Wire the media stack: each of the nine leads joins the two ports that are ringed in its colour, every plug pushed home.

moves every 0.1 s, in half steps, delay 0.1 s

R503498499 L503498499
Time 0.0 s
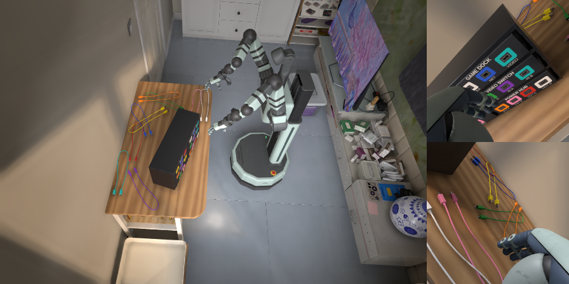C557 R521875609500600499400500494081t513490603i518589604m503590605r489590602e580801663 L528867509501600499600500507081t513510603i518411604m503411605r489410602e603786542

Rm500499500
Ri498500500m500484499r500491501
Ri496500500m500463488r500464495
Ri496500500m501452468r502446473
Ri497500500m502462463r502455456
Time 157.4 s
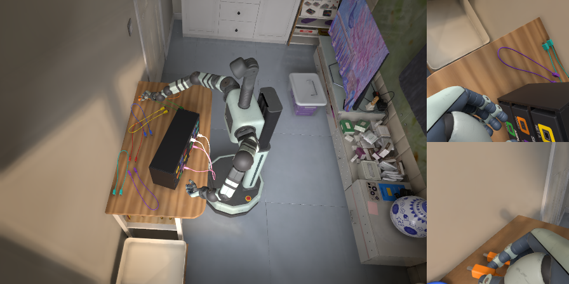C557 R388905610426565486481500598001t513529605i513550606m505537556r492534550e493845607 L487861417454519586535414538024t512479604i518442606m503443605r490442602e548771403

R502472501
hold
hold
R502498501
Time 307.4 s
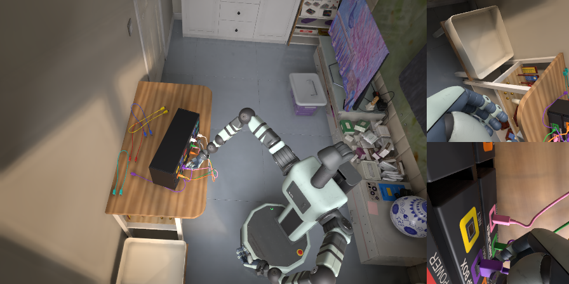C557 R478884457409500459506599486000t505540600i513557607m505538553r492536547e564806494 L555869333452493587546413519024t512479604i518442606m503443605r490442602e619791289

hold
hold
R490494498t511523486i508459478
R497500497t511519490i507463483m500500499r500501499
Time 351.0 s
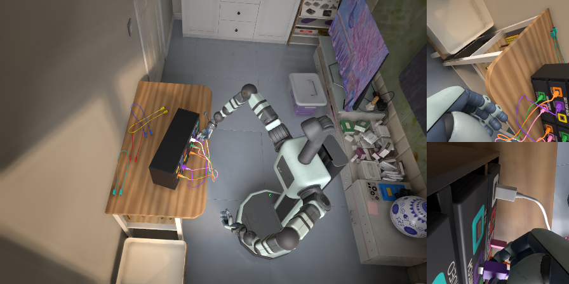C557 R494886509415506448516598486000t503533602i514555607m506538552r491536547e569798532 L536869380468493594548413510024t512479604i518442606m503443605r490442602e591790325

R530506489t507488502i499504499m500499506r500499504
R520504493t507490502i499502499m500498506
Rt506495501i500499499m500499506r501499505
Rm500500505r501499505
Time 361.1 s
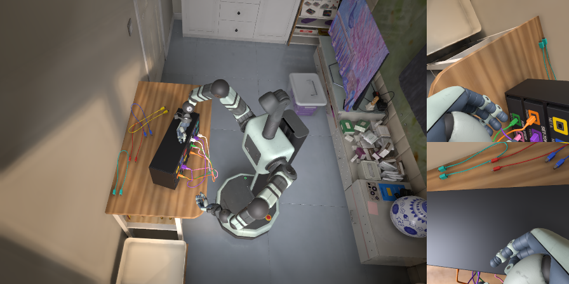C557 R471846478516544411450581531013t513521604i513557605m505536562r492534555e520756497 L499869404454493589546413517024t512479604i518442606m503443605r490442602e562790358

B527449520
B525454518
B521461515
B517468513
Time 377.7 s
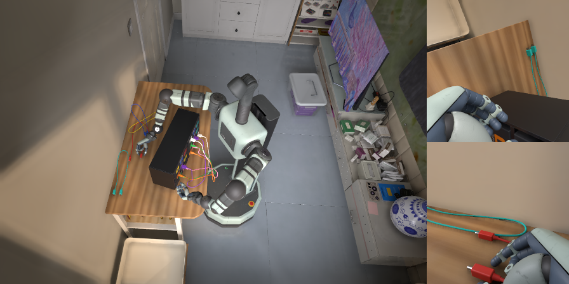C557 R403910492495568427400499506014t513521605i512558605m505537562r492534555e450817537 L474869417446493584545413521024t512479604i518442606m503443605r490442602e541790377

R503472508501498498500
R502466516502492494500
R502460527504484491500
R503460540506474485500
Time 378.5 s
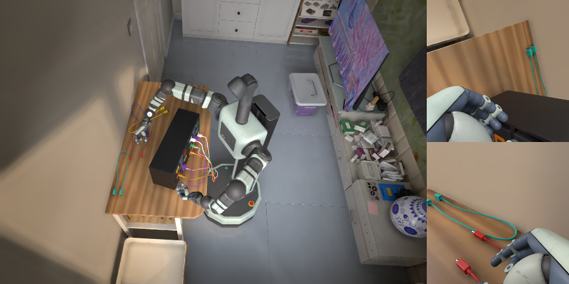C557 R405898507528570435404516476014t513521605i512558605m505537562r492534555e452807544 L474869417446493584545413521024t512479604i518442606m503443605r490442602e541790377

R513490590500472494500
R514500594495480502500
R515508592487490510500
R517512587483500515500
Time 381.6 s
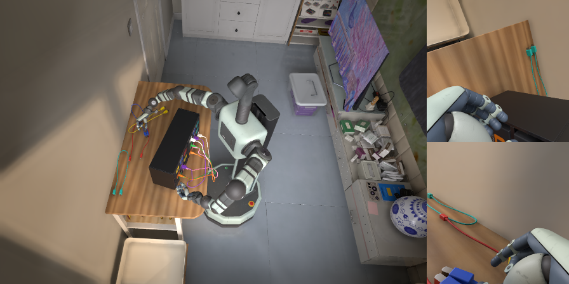C557 R399909539509573432408480467014t513521605i512558605m505537562r492534555e467844567 L474869417446493584545413521024t512479604i518442606m503443605r490442602e541790377

R504502484
R500500483500502500500
R493498484500504500500
R487496488500506500500
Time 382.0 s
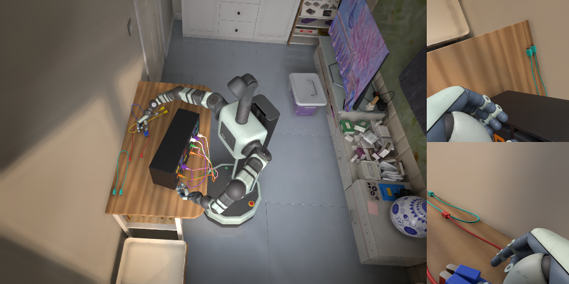C557 R399910536507573432408479468014t513521605i512558605m505537562r492534555e465842566 L474869417446493584545413521024t512479604i518442606m503443605r490442602e541790377

R485496490500506500500
R483496489500506500500
R481498488500506500500
R480498490500508500500
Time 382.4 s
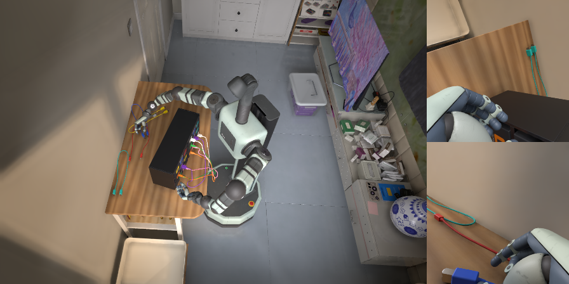C557 R395910534504572431406479472014t513521605i512558605m505537562r492534555e464842564 L474869417446493584545413521024t512479604i518442606m503443605r490442602e541790377

R486496492500508500500
R491492494502508501500
R503486503503508499500
R513476510501508496500
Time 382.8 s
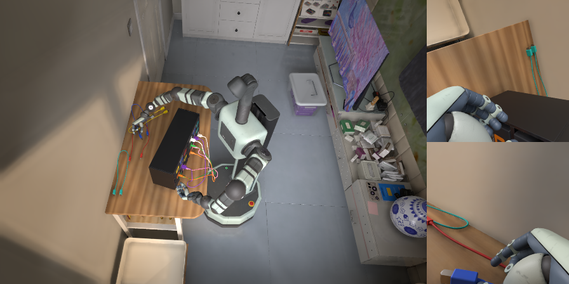C557 R391910532501573431405479477014t513521605i512558605m505537562r492534555e463840563 L474869417446493584545413521024t512479604i518442606m503443605r490442602e541790377

R519464512501510492500
R519456512503512488500
R518460509503510488500
R513470505501506492500
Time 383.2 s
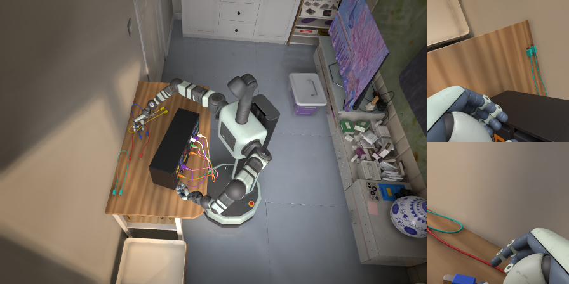C557 R394903535500574432402485484014t513521605i512558605m505537562r492534555e463824568 L474869417446493584545413521024t512479604i518442606m503443605r490442602e541790377

R506484502
R503494499501500498500
hold
hold
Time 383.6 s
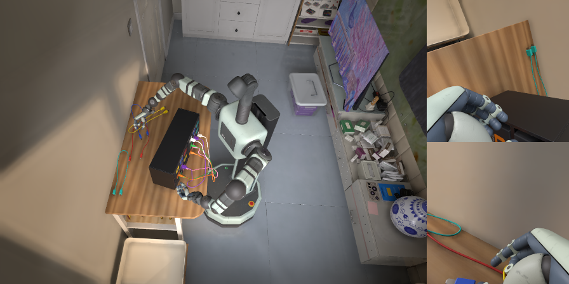C557 R396900536501574433401490487014t513521605i512558605m505537562r492534555e464819570 L474869417446493584545413521024t512479604i518442606m503443605r490442602e541790377

hold
R510496491500504500500t500503500i500496500
R522496483499510497500t500507499i501493499
R538498470500516496500t500501500i500498500
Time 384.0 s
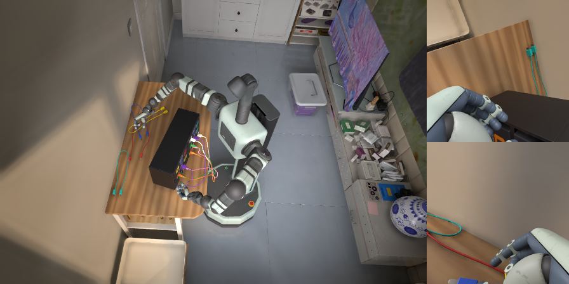C557 R397900535500574433401490489012t513522605i512557605m505537562r492534555e464817570 L474869417446493584545413521024t512479604i518442606m503443605r490442602e541790377

R548502461500522494500t500503499i501496499
R550504457501524492500t501511497i502488497m500500498r500500499
R548510457501524492500t500500501i500501500m500500501r500500501
R536520459500522494500t499498501m500500501
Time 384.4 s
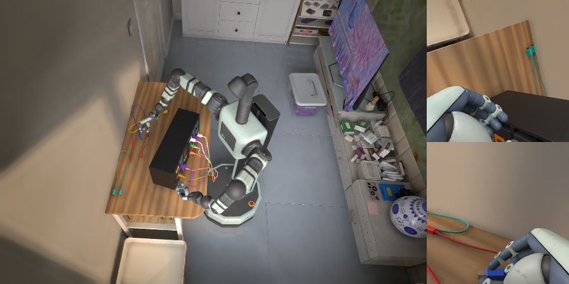C557 R407902525492574433400496507000t513530603i514547604m505537561r492534555e465809570 L474869417446493584545413521024t512479604i518442606m503443605r490442602e541790377

R525526465500520494500r500500501
R518530473500514496500i499503501
R512530481499508497500
R507526492t500499500
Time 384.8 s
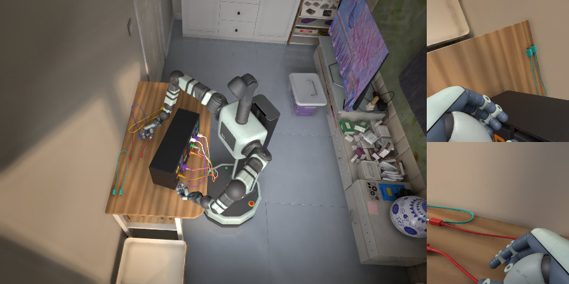C557 R411907519488574434402500518008t512525605i513555605m505537563r492534556e463812569 L474869417446493584545413521024t512479604i518442606m503443605r490442602e541790377

R503520497500502500500
R503512499
R503510503
hold
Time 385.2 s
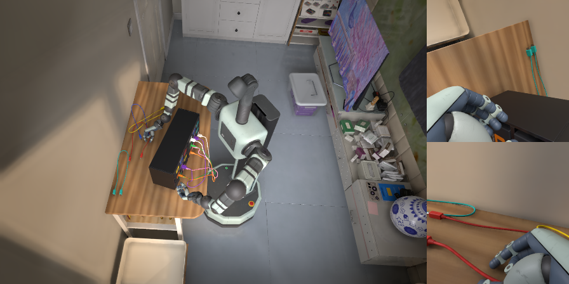C557 R411911518487574434402500519009t512524605i513555606m505537563r492533555e461815566 L474869417446493584545413521024t512479604i518442606m503443605r490442602e541790377

R503504503r500501500
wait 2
R505502504t500504500i500496500r500500501
R506500502t500505500i500494500
Rt500505500
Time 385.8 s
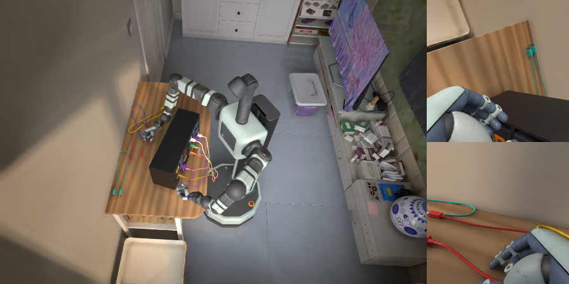C557 R411911518487575435402499519007t512525605i513553606m505537563r492534555e461816566 L474869417446493584545413521024t512479604i518442606m503443605r490442602e541790377

Rt500505500i501494500
Rt500505500i501494500
Rt500505500i501494500
R503500503t500505500i501495499
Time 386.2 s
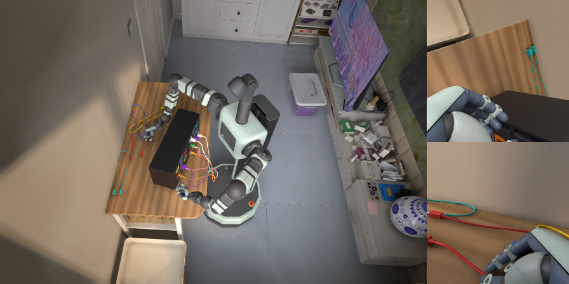C557 R411911518487575435402500519000t512531605i514546606m505537563r492534555e461815566 L474869417446493584545413521024t512479604i518442606m503443605r490442602e541790377

Rt500505500
Rt501505499i501493498m500500499
Rt500505498i500496499m500500498r500500498
R504496501t500504499i500498500
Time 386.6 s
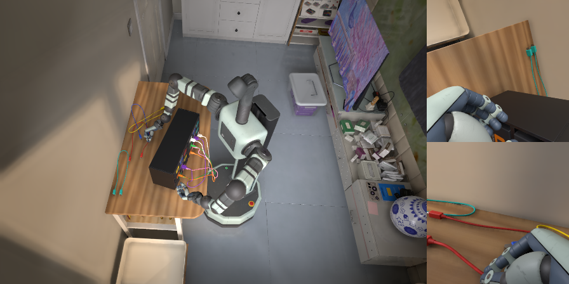C557 R411911518487574435402500519000t512533605i514542605m505537562r492534555e461815566 L474869417446493584545413521024t512479604i518442606m503443605r490442602e541790377

R504492501t500505498i500497499r500500499
R501482503500496500500t501509497i501491497m500500499r500500499
R499470504500492500500t502514495i503485494m500500497r500500498
R498458506500488500500t502516494i503483492
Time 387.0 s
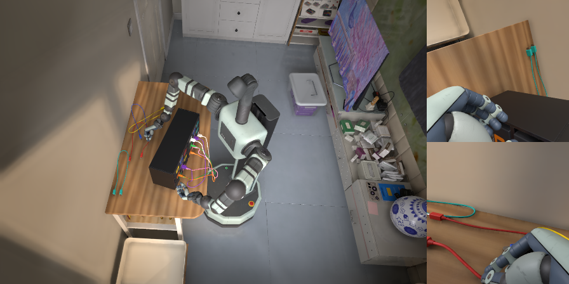C557 R411909519488575434402500517000t512534605i514542605m505537560r492534554e462814567 L474869417446493584545413521024t512479604i518442606m503443605r490442602e541790377

R496452509500484500500t502515494i502487494m500500497r500500498
R492448510500480500500t502504498i501498499m500500497r500500498
R489450511500478500500t502504498r500501498
R484460508500480500500m500500499
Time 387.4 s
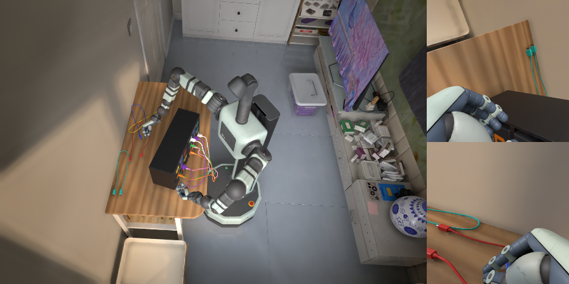C557 R410899521497575433400500505000t512535604i516542605m506537557r492534551e465806569 L474869417446493584545413521024t512479604i518442606m503443605r490442602e541790377

R479474504500482500500
R473488498500486500500m500500501
R472496495498490499500r500500501
R478500495500494500500
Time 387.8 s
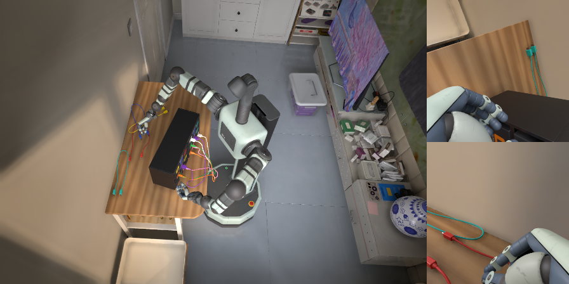C557 R404895521506574433400500491000t512534604i515543605m505537557r492535550e463804567 L474869417446493584545413521024t512479604i518442606m503443605r490442602e541790377

R486498497499496502500i501497499
R494498498
hold
Rt501503499
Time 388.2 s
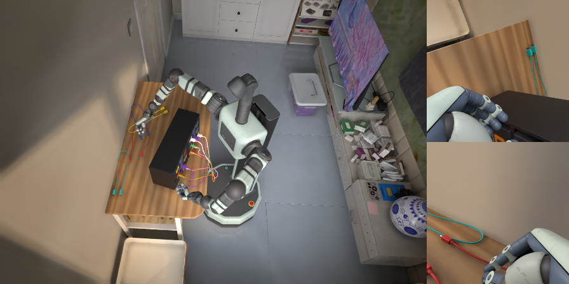C557 R401895521507574433401500490000t512535604i516543605m505537557r492535551e463806567 L474869417446493584545413521024t512479604i518442606m503443605r490442602e541790377

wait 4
R504498501
hold
hold
hold
R505498487500504500500t500502499i500498499m500500501
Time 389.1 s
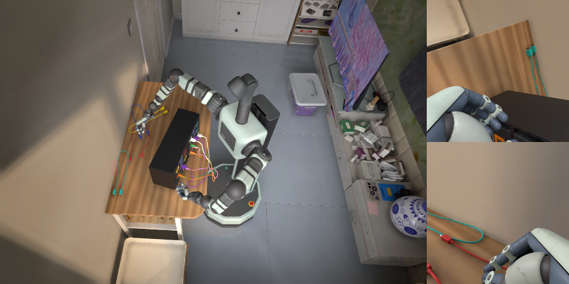C557 R401895521507574433401500490000t512534604i516543605m505537557r492535551e463806567 L474869417446493584545413521024t512479604i518442606m503443605r490442602e541790377

R508502471502508501500t500495500i499505501m500500503r500499502
R510506448502516501500t500487500i499513501m500500505r500499504
R513510430503520499500t501486500i499516500r500499504
R514510422504522500500i498512500m500500503
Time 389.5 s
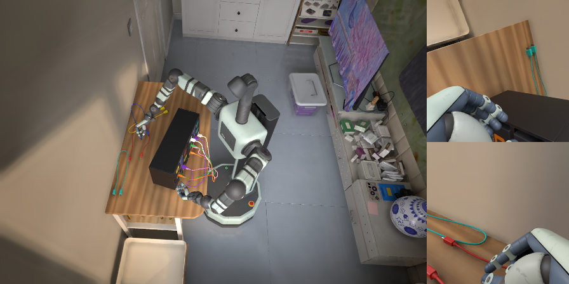C557 R402896515502574433400500496000t512531604i515547606m505537559r492534553e461805564 L474869417446493584545413521024t512479604i518442606m503443605r490442602e541790377

R515510424504522501500
R512506442502518501500i498501500
R511504463500512500500t500500501
R507500483
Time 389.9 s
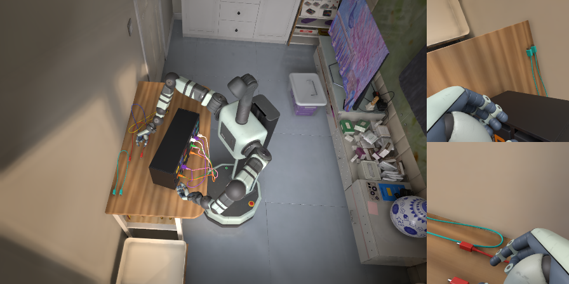C557 R404898500492576435401500512015t513520604i513559606m505537562r492534555e457804555 L474869417446493584545413521024t512479604i518442606m503443605r490442602e541790377

hold
Rt500501500
hold
hold
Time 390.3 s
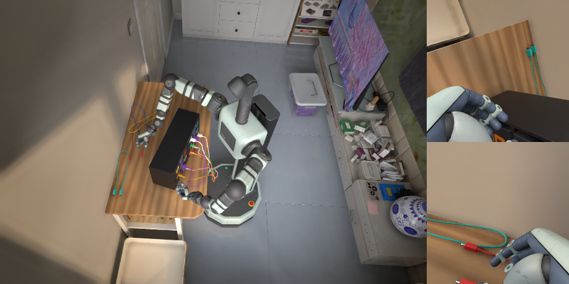C557 R405899497491576435401500514014t513521604i513558606m506537562r492534555e456804554 L474869417446493584545413521024t512479604i518442606m503443605r490442602e541790377

hold
hold
R499500502
hold
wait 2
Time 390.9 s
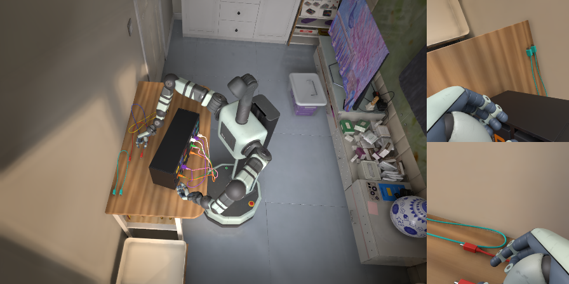C557 R404899498491576435401500514014t513521604i513558606m506537562r492534555e456804554 L474869417446493584545413521024t512479604i518442606m503443605r490442602e541790377

R503504493502500501500
R502514486
R498524478
R498532473500502500500
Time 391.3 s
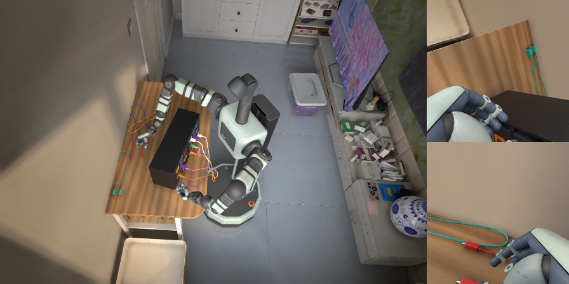C557 R404900496491576436401500514014t513521604i513558606m506537562r492534555e455805552 L474869417446493584545413521024t512479604i518442606m503443605r490442602e541790377

R499534480
R501530492
R503522497
R503516499
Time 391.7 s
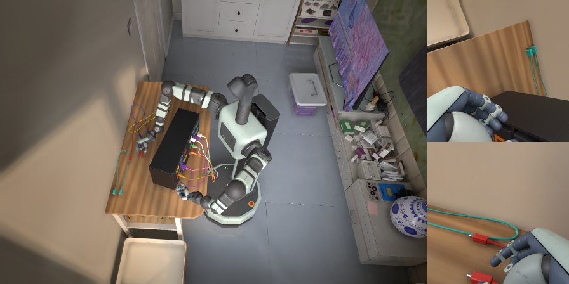C557 R404908492490576436401500515014t513521604i513558606m506537562r492534555e452811546 L474869417446493584545413521024t512479604i518442606m503443605r490442602e541790377

R500508500
R502504501
hold
R502500501i500499500
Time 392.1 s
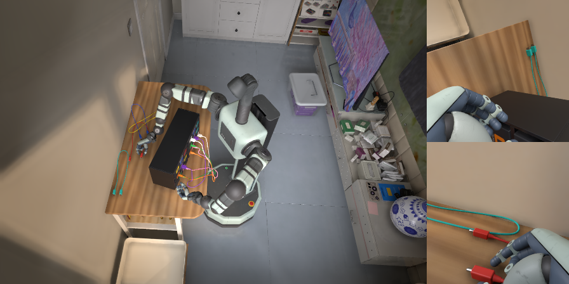C557 R403910492490576436401500515014t513521604i513558606m506537562r492534555e452814545 L474869417446493584545413521024t512479604i518442606m503443605r490442602e541790377

hold
hold
hold
R504500500t500503500i500495500
R504502500497502501500t500505500i500493500
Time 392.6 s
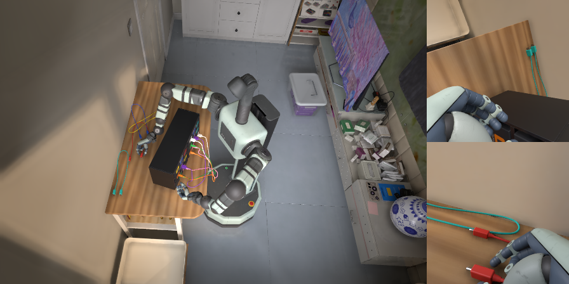C557 R404911492490576436401500515013t513521604i513557606m506537562r492534555e452814545 L474869417446493584545413521024t512479604i518442606m503443605r490442602e541790377

Ri500493500
Rt500504500i501493500
Rt500504500i501493500
Rt500504500i501493499
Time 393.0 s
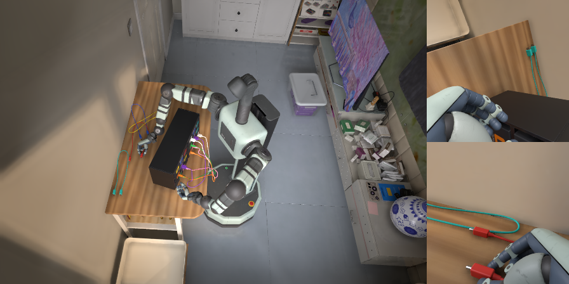C557 R404911492489576435401500516005t513526605i513550606m506537562r492534555e452815545 L474869417446493584545413521024t512479604i518442606m503443605r490442602e541790377

R502498501t500501500i501495499
Rt500506498i501491497m500500499r500500499
Rt501511496i502488495m500500497r500500497
Rt500507498i501492497
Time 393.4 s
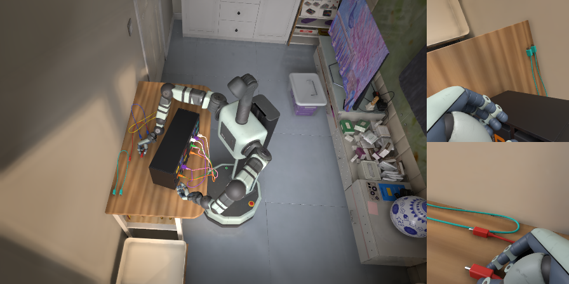C557 R404911492490576435401500516003t513526605i513547606m506537562r492534555e452815545 L474869417446493584545413521024t512479604i518442606m503443605r490442602e541790377

R502496501m500500497
R503492499m500500497r500500498
R503482499r500500498
R502472501
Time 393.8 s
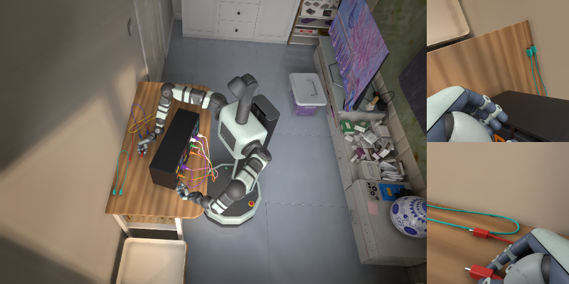C557 R404910492489576435401500516003t513526605i514546606m506537558r492534552e452814545 L474869417446493584545413521024t512479604i518442606m503443605r490442602e541790377

R502460501m500500497r500501498
R502454501
R502460501
R502474501
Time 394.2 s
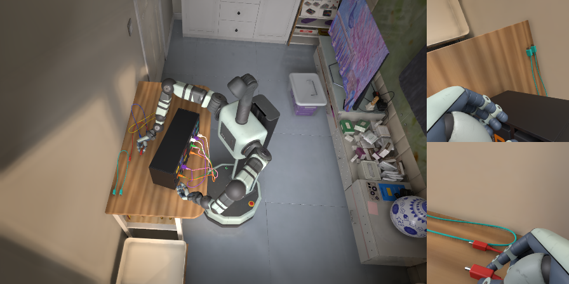C557 R404902492489575435401500516003t513526605i514546606m506537555r492535550e453808548 L474869417446493584545413521024t512479604i518442606m503443605r490442602e541790377

R503486499
Rm500501500r500501499
hold
hold
R503490503499498502500
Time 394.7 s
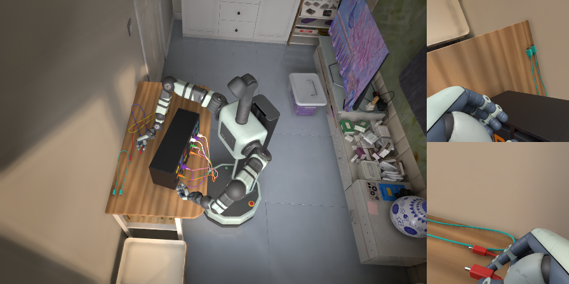C557 R404900492490576435401500516003t513526605i514546606m506537555r492535549e454805549 L474869417446493584545413521024t512479604i518442606m503443605r490442602e541790377

R504482506496496505500
R509468510493492508500
R511458515489490511500
R513448522487488512500
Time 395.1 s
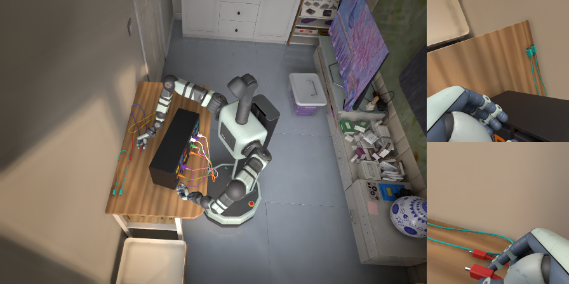C557 R404896493489573433401497513003t513526605i514546606m506538555r492536548e456804552 L474869417446493584545413521024t512479604i518442606m503443605r490442602e541790377

R517442526487486512500
R521440528488488513500
R522442531491488511500
R523444535494488510500t501507498
